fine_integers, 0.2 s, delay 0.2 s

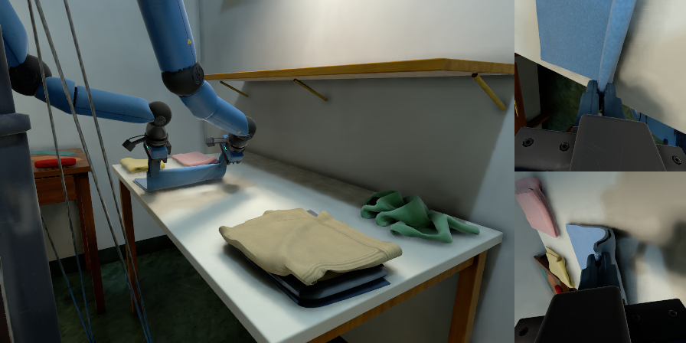R 580 -236 72, 54 50 -67, -50 -45 -74, 5. L 413 -46 75, 35 32 -88, -65 -59 -47, 10. Base. Camera -582 -568 350, 95 16 -25, 17 -99 0
58012,-23583,7243,-21453,9465,-4131,514,41283,-4625,7462,-24499,10810,-2700,1005,0,0,0

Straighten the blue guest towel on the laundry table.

56955,-24800,4910,-21291,9380,-4232,0,40263,-5739,5036,-24515,10824,-2695,563,6,2,3
